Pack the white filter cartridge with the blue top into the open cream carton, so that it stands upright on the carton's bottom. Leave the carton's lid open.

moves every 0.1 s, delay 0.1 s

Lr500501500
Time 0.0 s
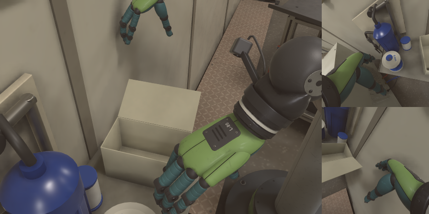C542 R492605432500600500405501469096t515488623i521606624m504606625r487607622l472604602e563587503 L514600315500600500595500531096t515512623i521394624m504394625r487393622l472396602e612593317

L496502505499502501500t500496501i500505501m500505500r500505500l500503502
L490506513496506501500
L484509520494510502500i500505501m500505500r500505500l500503502
L481511523492513503500t500495501m500501500r500503500l500503501
L481512523491514504500t500488502i500506501m500502500
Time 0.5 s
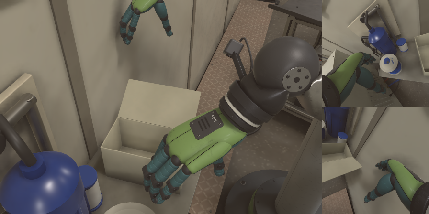C542 R492605432500600501405501469096t515488623i521606624m504606625r487607622l472604602e563587503 L508604322496600492598505518093t515507624i521400625m504399625r488399622l472400604e610593320

L482511524490515504500t500496501i500501500m500501500
L483511523490516504500t500492501i500504501m500503500
L483510522491516504500t500505499i500497499m500501500
L484510520491515504500t500505499
L485509519490515504500
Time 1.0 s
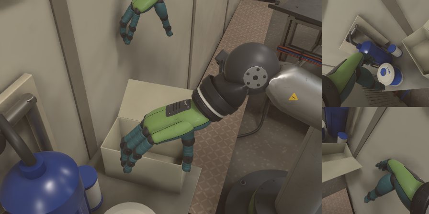C542 R492605432500600501405501469096t515488623i521606624m504606625r487607622l472604602e563587503 L498609334485596476598512487086t515503625i521402626m504401625r488400622l472401605e607592321

L486510519490516504500i500499500
L486510519491516504500
L485510518491515504500
L485510518491515504500
L485512518491516503500
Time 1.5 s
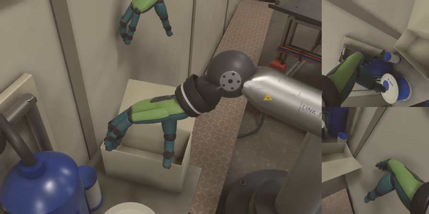C542 R492605432500600501405501469096t515488623i521606624m504606625r487607622l472604602e563587503 L489615343470589465589513457090t515506625i521401625m504401625r488400622l472401605e603591322

L484512517490516504500
L483513515490515504500
L482514515491515504500
L481516513491515503500
L480517512491516504500
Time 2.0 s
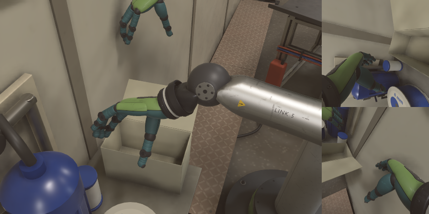C542 R492605432500600501405501469096t515488623i521606624m504606625r487607622l472604602e563587503 L479622351454579460572508431090t515506625i521401625m504401625r488400622l472401605e596587323

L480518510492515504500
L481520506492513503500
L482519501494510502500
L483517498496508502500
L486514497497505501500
